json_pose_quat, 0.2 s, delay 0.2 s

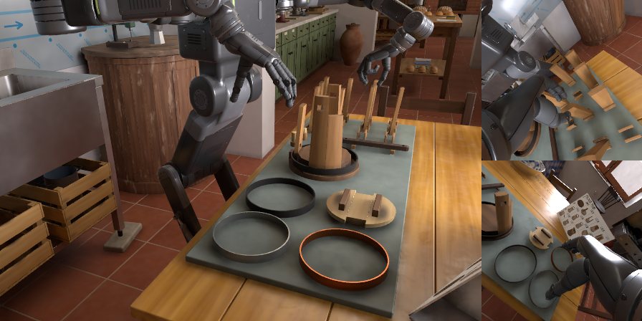R 369 -316 1093, 0 0 -100, 87 49 0, 96, tips 15 -12 123, 21 106 124, 4 106 125, -13 107 122, -28 104 102. L 307 375 991, -7 -2 -100, 95 29 -7, 30, tips 15 -24 125, 24 -69 126, 6 -69 125, -10 -40 66, -21 -39 60. Base. Camera 876 -950 1315, -61 68 -41, 75 66 -2
{"right": {"position": [0.369, -0.316, 1.093], "rotation": [0.002, -0.506, -0.863, -0.002], "gripper": 0.096, "thumb": [0.015, -0.012, 0.123], "index": [0.021, 0.106, 0.124], "middle": [0.004, 0.106, 0.125], "ring": [-0.013, 0.107, 0.122], "little": [-0.028, 0.104, 0.102]}, "left": {"position": [0.307, 0.375, 0.991], "rotation": [0.021, -0.594, -0.804, 0.030], "gripper": 0.030, "thumb": [0.015, -0.024, 0.125], "index": [0.024, -0.069, 0.126], "middle": [0.006, -0.069, 0.125], "ring": [-0.010, -0.040, 0.066], "little": [-0.021, -0.039, 0.060]}, "base": [0.000, 0.000, 0.000]}

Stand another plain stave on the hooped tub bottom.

{"left": {"position": [0.308, 0.374, 0.987], "gripper": 0.028, "thumb": [0.015, -0.028, 0.125], "index": [0.024, -0.065, 0.126], "middle": [0.006, -0.066, 0.125], "little": [-0.021, -0.039, 0.059]}}
